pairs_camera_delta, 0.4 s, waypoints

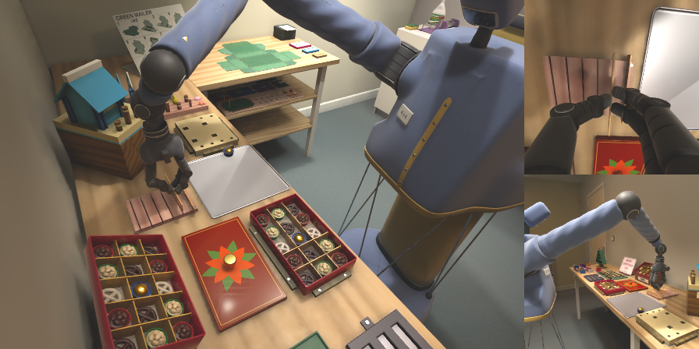R -257 34 875, 1 75 67, 86 -35 38, 0, tips 0 -10 175, 15 8 177, -15 9 177. Base. Camera 674, 5 -76 -65

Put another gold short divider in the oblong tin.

position x=+61 y=-3 z=-28 rotation rx=-0.2 ry=+12.0 rz=+10.0 grip=+1 thumb thumb_x=+0 thumb_y=+15 thumb_z=-8 index index_x=+0 index_y=-13 index_z=-6 middle middle_x=+0 middle_y=-13 middle_z=-6 | base forward=-1 left=+0 turn_left=+0.0
